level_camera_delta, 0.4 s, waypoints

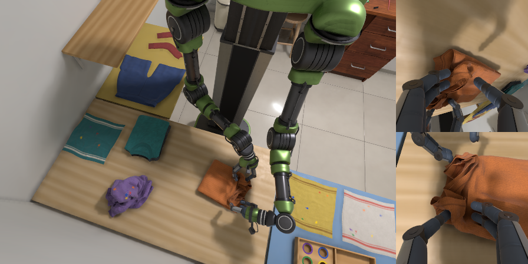R 237 1038 200, -17 83 -53, -97 -6 23, 34, tips 0 -27 145, 12 24 146, -12 24 146. L 201 1016 69, -38 85 36, -92 -39 -4, 42, tips 0 30 145, 12 -29 147, -12 -29 147. Base. Camera 1081, 1 91 40, 100 -1 0

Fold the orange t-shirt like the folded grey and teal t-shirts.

R520501489499509494499t500501500i500501500m500501500 L551455480496497496499t500500500i500500500m500499500 B500500500
